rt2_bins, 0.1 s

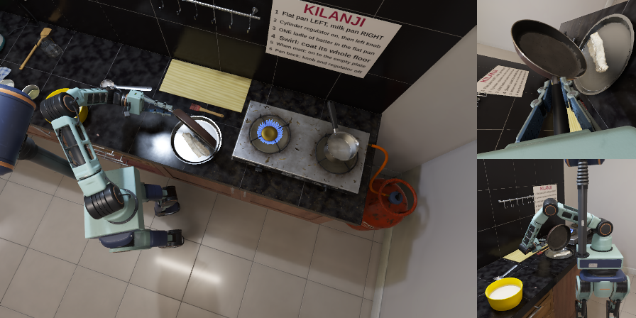R 269 426 978, 92 -34 -20, -34 -42 -84, 21. Base. Camera 488 -250 2244, 5 28 -96, 98 -18 0

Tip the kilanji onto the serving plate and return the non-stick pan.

0 128 128 128 128 128 128 255 128 128 128
